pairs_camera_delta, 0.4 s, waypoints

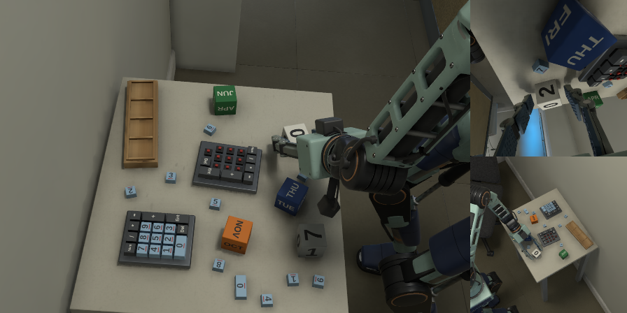R 113 -29 974, -23 -15 96, -97 16 -20, 64. Camera 800, 6 -58 -81

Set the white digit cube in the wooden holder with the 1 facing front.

position x=+0 y=+0 z=+0 rotation rx=-0.1 ry=-0.1 rz=-0.1 grip=-34
